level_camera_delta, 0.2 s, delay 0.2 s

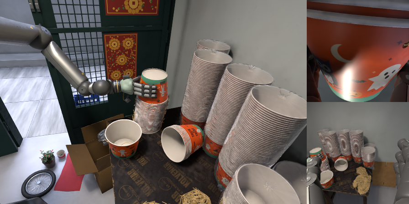R -293 73 33, 89 8 45, 45 0 -89, 126, tips 0 -75 145, 23 74 147, 0 74 147, -23 74 147. L 20 433 747, 97 -5 23, -23 0 97, 126, tips 0 79 143, 23 -78 145, 0 -75 145, -23 -74 146. Camera 716, 5 59 81, 100 -8 0

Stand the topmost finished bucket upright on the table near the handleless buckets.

R500500500500500500500 L500499500500500500493t500493503i500505502m500508503r500506502
